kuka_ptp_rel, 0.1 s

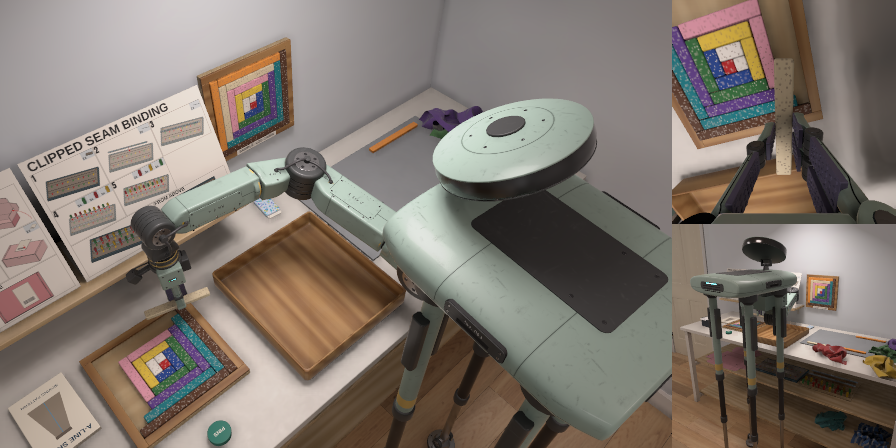R joints -11 103 -86 82 -77 96 14, 572 455 118, -1 -1 -100, 98 -17 -1, 21. Torso joints 601. Base. Camera -230 635 1203, 52 -42 -74, -61 -79 2

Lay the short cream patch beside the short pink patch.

PTP_REL {A1 -3.97, A2 -0.94, A3 -1.12, A4 -5.48, A5 -0.96, A6 -0.11, A7 -4.60}
GRIP(10.8)
